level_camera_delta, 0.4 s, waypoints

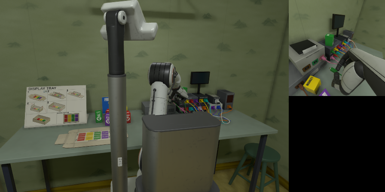R 230 420 1293, -24 89 38, 86 1 51, 0, tips 25 52 154, 26 79 157, 9 64 88, -14 62 79, -32 59 72. Base. Camera 1391, 0 27 96, 100 -1 0

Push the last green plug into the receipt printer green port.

R488511529502530487500t505524487i505477485m500500500r500500500l500500500 B500500500
